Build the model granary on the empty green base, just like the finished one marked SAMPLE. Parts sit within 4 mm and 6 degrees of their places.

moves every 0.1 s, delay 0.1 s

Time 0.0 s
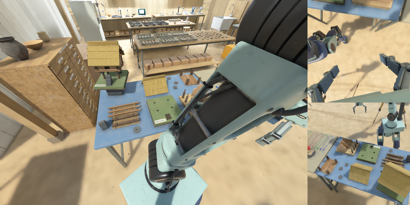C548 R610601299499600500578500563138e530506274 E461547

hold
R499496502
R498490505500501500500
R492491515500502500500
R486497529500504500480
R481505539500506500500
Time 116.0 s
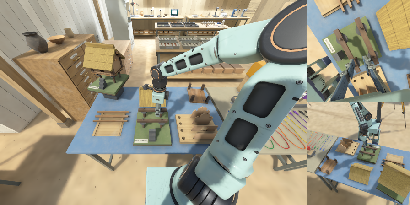C548 R503630349500600500522500598032e554514293 E500547

R533502526500517499500
R533503525500517499500
R532503525500518499500
R533502526501518499500e510509508
R533503525501517500503
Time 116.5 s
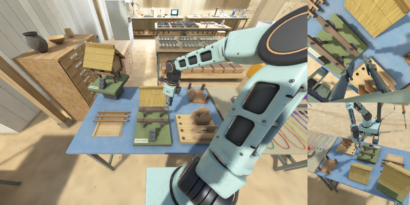C548 R523631364500600499556501583035e560519298 E500547

R533503524501517500500
R532503525501518499504
R532502526500518499500
R532502525500517500500
R533503525501517500500
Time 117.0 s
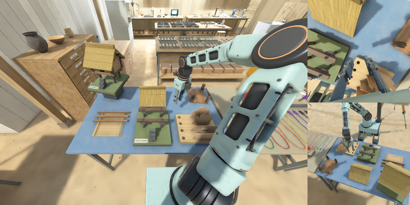C548 R541632378500600499580501559041e565525304 E500547

R533503525501517499500
R533503525501518499500
R533503525500518499500e508517515
R532503525500517500500e508519515
R533503525501518500500e506520516
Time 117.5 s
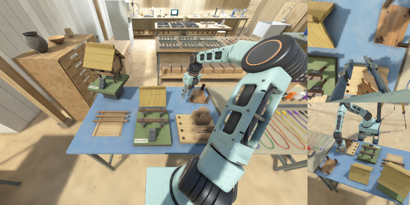C548 R559634392500600499596501530041e569535312 E500547

R533505525501518499500e504521516
R532506525501517499500
R530510524501516499500
R527514521500515499500
R517516513500510499500
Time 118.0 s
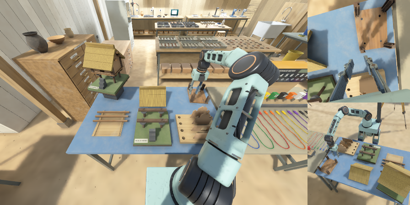C548 R576638406500600499600500497041e570549322 E500547

R506516506
R501511501
R500507500501500500500
R500503500
hold
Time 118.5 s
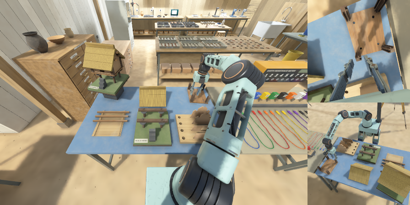C548 R579644408500600499600500491041e571552324 E500547

hold
hold
hold
R500506501
R500514502501500500500
R500522502
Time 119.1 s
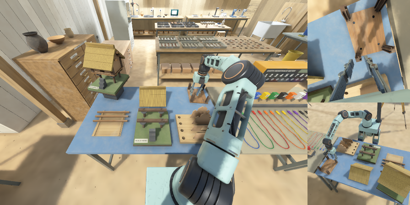C548 R579647409500600500600500491041e571553324 E500547

R500525501
R500521500
R500514500
R500506500
hold
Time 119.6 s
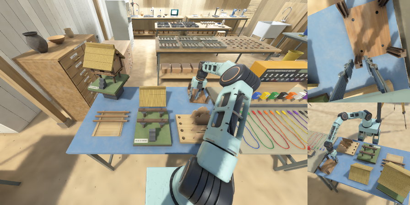C548 R579656409500600500600500491041e572557326 E500547

hold
R500500500500499500460
hold
hold
hold
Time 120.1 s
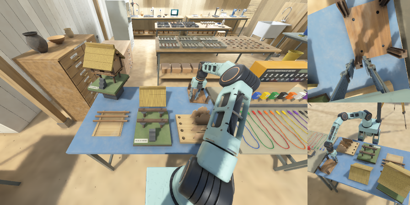C548 R579656409500600500600500492022e572557326 E500547

hold
hold
hold
hold
R499492500
R497483499500502500500
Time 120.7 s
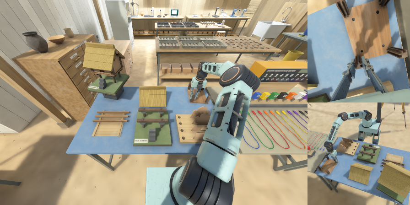C548 R579656409500600500600500492022e572557326 E500547

R486475495501506500500e496479491
R472472490501511499500e492470487
R462473486501514499500
R456477483500516500500
R453480483500518500500
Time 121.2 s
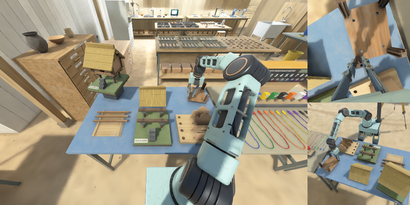C548 R566643404501600501596499474022e566541320 E500547

R453481482500518500500
R453482483500518500500
R454482483500518500500
R453482483500518500500
R453481482500518500500e477481488
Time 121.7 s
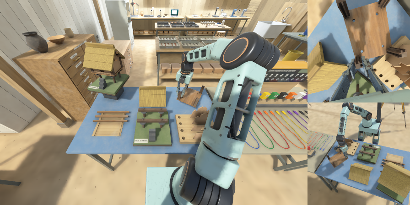C548 R540633394501600500581499442022e551527313 E500547

R453481482500518499500e478483488
R453482482500517499500e476485488
R453483483500517500500
R453482483500518500500
R454484483500518500500
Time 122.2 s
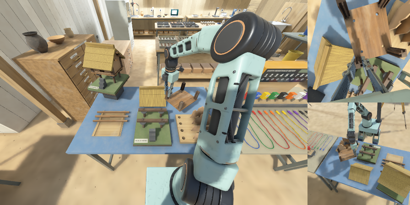C548 R515623384502600500556499417022e538519307 E500547

R454487482500518500500
R454488482500518499500
R454489483500517499500
R453491483500517500500
R454493483499518500500
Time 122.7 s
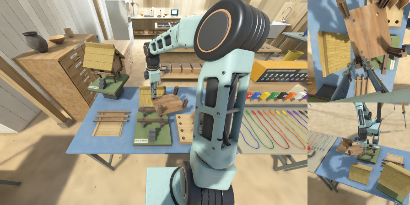C548 R489617374502600499525499403022e526515302 E500547

R458498485499516499500e483502503
R463504487500514499500e486503504
R477510491500509500500
R491513496
R499511500499501500500
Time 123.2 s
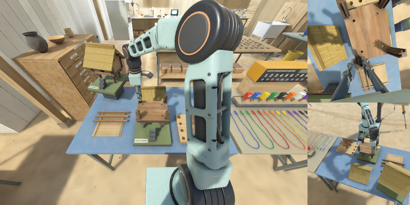C548 R471619368502600499501499400022e520517304 E500547

R500507500
R500503499
hold
hold
hold
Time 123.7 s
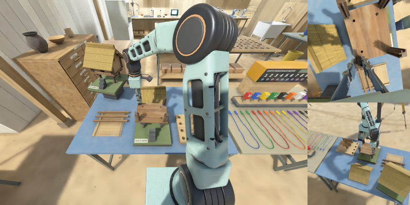C548 R471622367502600498500498400022e519517305 E500547

hold
R502503500499499498500
R503507499499499496500
R502507499
R501506499
R501506500
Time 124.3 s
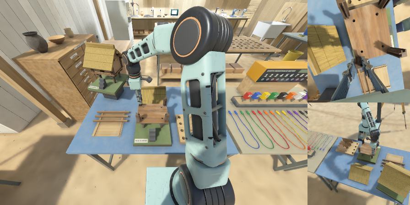C548 R471624367505600498501498400022e518518306 E500547

R500507500
R500507499
R500506499
R500503500
R500502500499500500500
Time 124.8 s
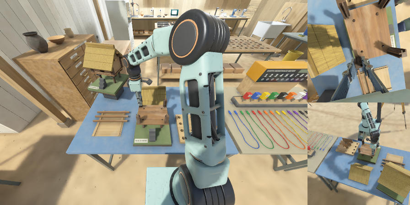C548 R471628367506600498501498400022e517519307 E500547

R500502500
hold
R500503500500500501512
hold
hold
